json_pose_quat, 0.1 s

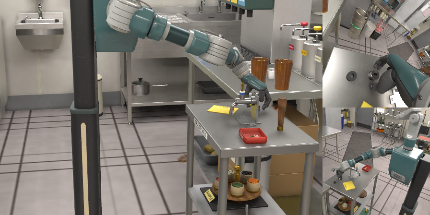R 598 129 24, 0 0 -100, 94 -34 0, 48, tips 15 15 124, 23 78 125, 6 78 125, -10 40 67, -21 39 60. Base. Camera 115 -1923 652, 4 95 -30, 100 -4 1
{"arm": {"position": [0.598, 0.129, 0.024], "rotation": [0.001, 0.817, 0.577, -0.003], "gripper": 0.048, "thumb": [0.015, 0.015, 0.124], "index": [0.023, 0.078, 0.125], "middle": [0.006, 0.078, 0.125], "ring": [-0.010, 0.040, 0.067], "little": [-0.021, 0.039, 0.060]}, "base": [0.000, 0.000, 0.000]}

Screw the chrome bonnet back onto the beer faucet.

{"arm": {"position": [0.599, 0.128, 0.024], "gripper": 0.036, "thumb": [0.015, 0.023, 0.124], "index": [0.023, 0.070, 0.125], "middle": [0.006, 0.069, 0.125]}}
